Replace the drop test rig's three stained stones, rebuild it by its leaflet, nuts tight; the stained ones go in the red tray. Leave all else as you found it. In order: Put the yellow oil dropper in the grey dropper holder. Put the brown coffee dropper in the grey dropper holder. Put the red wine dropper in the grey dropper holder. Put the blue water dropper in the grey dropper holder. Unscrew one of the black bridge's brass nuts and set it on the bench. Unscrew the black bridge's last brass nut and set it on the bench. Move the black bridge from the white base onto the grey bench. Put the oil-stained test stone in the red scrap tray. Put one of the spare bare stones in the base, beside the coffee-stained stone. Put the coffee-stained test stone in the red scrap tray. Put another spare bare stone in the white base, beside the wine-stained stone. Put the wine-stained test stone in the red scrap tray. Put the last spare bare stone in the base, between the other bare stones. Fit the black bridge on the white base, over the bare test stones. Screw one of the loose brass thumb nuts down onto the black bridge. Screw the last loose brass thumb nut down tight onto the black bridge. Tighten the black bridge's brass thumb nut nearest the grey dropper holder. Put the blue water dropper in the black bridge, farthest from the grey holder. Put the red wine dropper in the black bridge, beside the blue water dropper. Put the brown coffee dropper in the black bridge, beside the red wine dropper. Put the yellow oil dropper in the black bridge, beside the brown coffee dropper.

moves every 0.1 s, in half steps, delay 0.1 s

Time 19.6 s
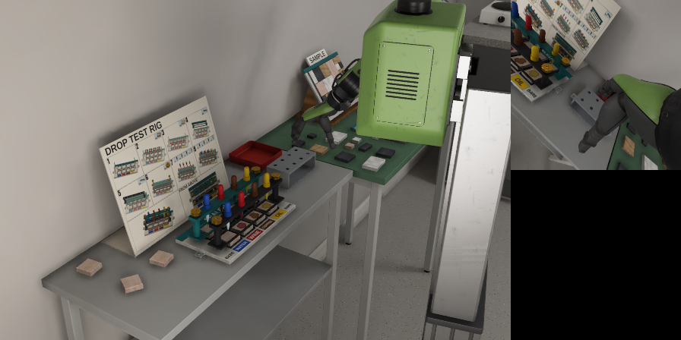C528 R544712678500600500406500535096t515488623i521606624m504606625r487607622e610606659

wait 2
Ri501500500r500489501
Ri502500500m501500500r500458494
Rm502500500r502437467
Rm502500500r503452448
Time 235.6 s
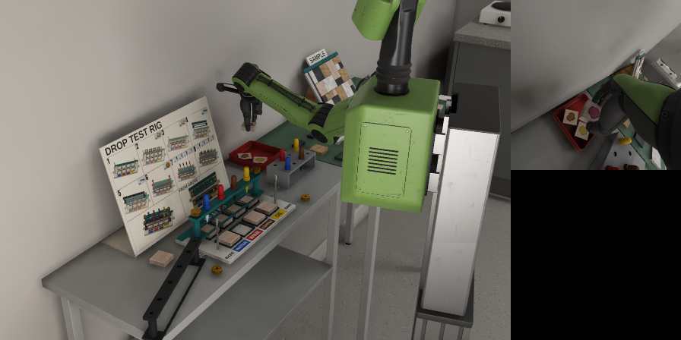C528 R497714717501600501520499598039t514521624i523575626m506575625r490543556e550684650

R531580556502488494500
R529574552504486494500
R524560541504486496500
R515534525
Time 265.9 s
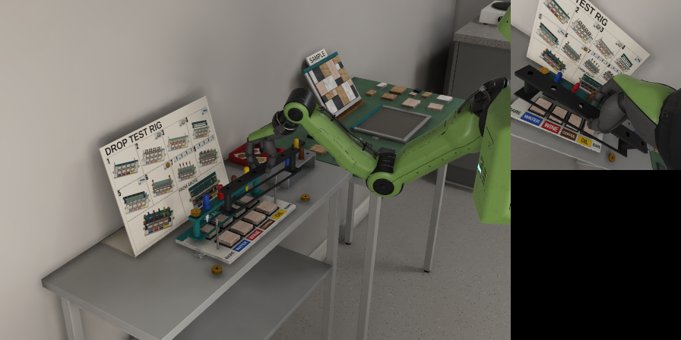C528 R503701620500600500422500563023t515527624i524565625m506565625r490542556e581696599

R478490499500496500500
R456484497500490500500
R450490497500490500500
R460504498502492500500
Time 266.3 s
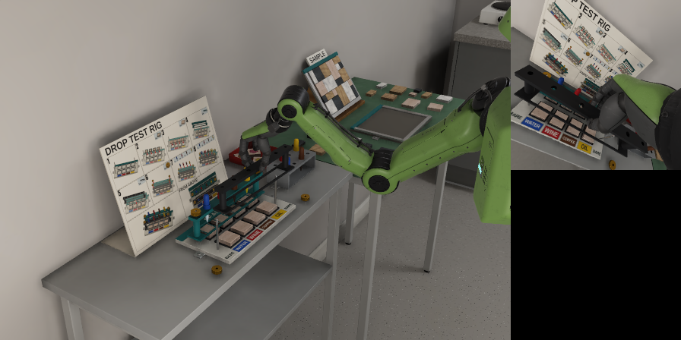C528 R498699620501600500419501559023t515527624i524565625m506565625r490542556e578694598

R480516499
R494520500500498502500
hold
R500504498
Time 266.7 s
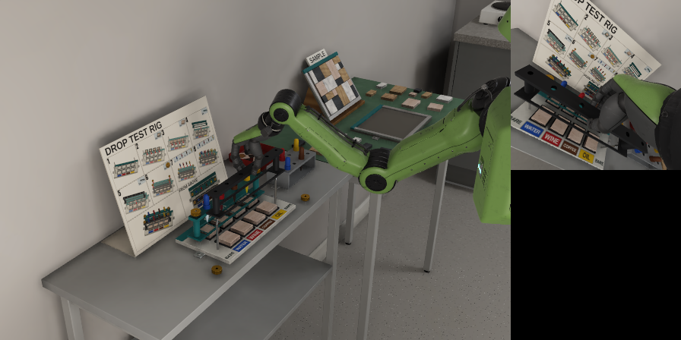C528 R494703620500600500418500557023t515527624i524565625m506565625r490542556e576693597

hold
hold
hold
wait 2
R500504500
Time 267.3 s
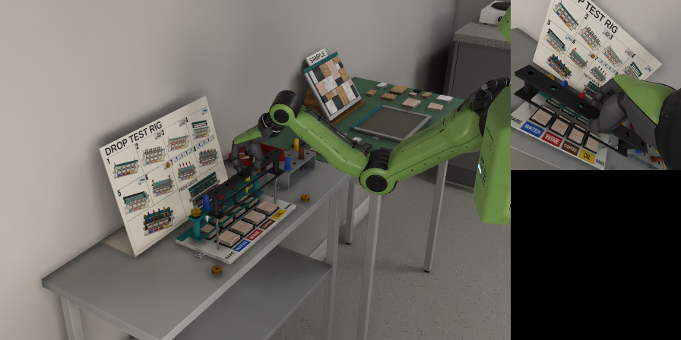C528 R494703620500600500418500557023t515527624i524565625m506565625r490542556e576693597

R500510500
R500514500
R500514500
R500516500
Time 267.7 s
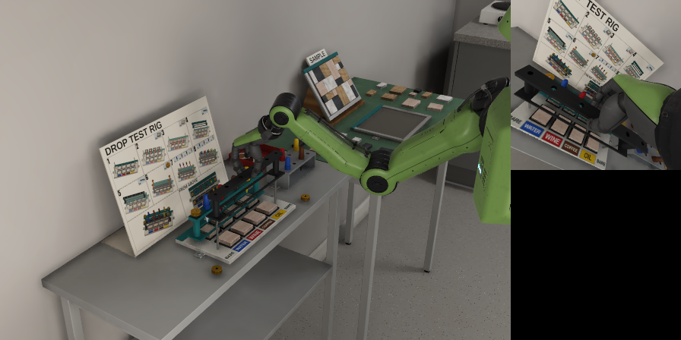C528 R494705620500600500418500557023t515527624i524565625m506565625r490542556e577694596

R502514500
R502508498
Rt503519495i498489497r500501500
hold
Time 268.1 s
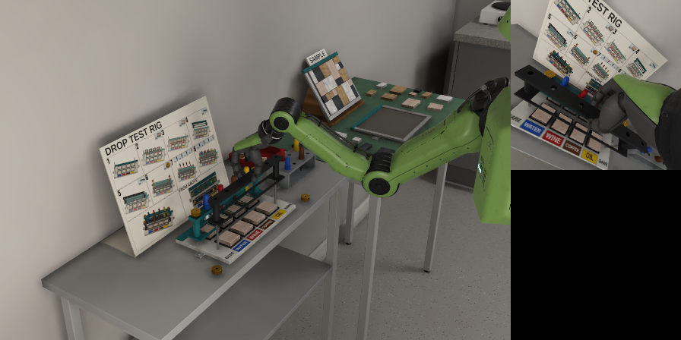C528 R494708620500600500418500557023t515527624i524565625m506565625r490542556e578695596

hold
R500516500
R500532500500498500500
R500544500
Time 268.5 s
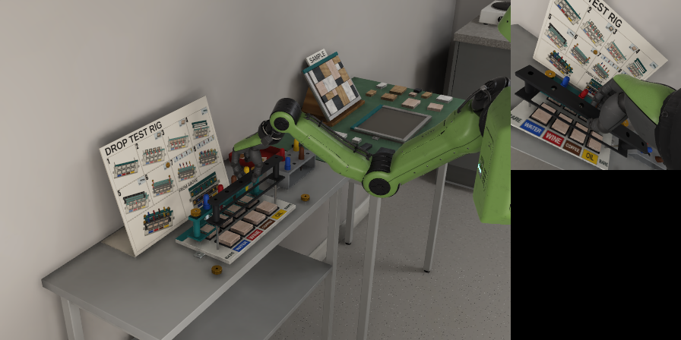C528 R494709620500600500418500557023t515527624i523564625m506565625r490543556e578695596

R500546500
R502552500500498500500
R500552500
R500544500
